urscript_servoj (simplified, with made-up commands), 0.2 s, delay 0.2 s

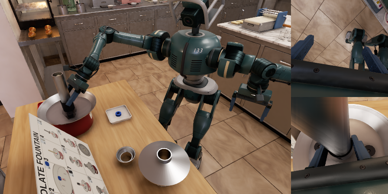R joints 116 54 -121 92 -120 51 67, 647 -363 161, 74 -18 -65, -24 -97 0, 53. L joints 147 93 -124 133 -76 108 -137, 279 359 151, 0 0 -100, 0 -100 0, 110. Torso joints 291. Base. Camera 1003 349 668, -66 -47 -58, -56 83 -2
right: servoj([2.0234, 0.9341, -2.1205, 1.5983, -2.1007, 0.8821, 1.1651])
right: rq_move(133)
left: servoj([2.5668, 1.6263, -2.1646, 2.3261, -1.3235, 1.8880, -2.3852])
left: rq_move(0)
set_torso([0.291])
set_base([0.000, 0.000, 0.0000])

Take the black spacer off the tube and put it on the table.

right: servoj([2.1417, 0.9131, -2.0956, 1.5534, -1.9468, 0.9605, 1.0298])
right: rq_move(141)
left: servoj([2.5669, 1.6273, -2.1644, 2.3261, -1.3238, 1.8885, -2.3858])
